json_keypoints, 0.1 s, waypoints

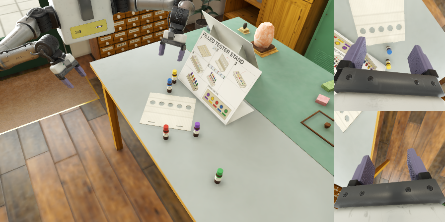R 546 -208 246, 37 36 -86, 43 -88 -19, 66. L 628 212 277, 24 -39 -89, -84 -55 1, 84. Base. Camera 1516 -334 986, -60 36 -72, 50 86 1
{"right": {"points": [501.9, -251.0, 349.3, 527.7, -170.1, 254.4, 564.2, -245.7, 238.4]}, "left": {"points": [599.0, 258.8, 384.1, 584.7, 183.8, 277.8, 671.6, 240.9, 276.7]}, "base": [0.0, 0.0, 0.000]}

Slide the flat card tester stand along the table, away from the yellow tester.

{"right": {"points": [494.0, -186.9, 305.0, 542.6, -117.8, 217.8, 562.4, -148.1, 212.5]}, "left": {"points": [613.4, 267.2, 336.8, 615.0, 183.4, 236.4, 696.0, 248.6, 237.1]}, "base": [0.0, -0.3, 0.000]}
